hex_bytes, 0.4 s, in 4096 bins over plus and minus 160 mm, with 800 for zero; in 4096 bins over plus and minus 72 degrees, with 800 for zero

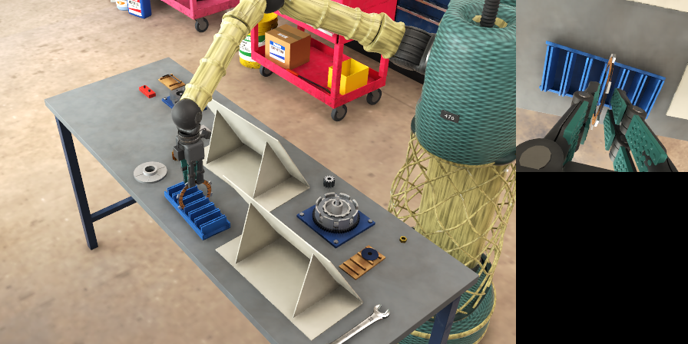R -206 1162 1450, 1 100 0, 56 -1 -83, 18. Camera 1301, 0 62 79, 100 1 0

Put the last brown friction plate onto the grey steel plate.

7FB80781F8077F6800FFF
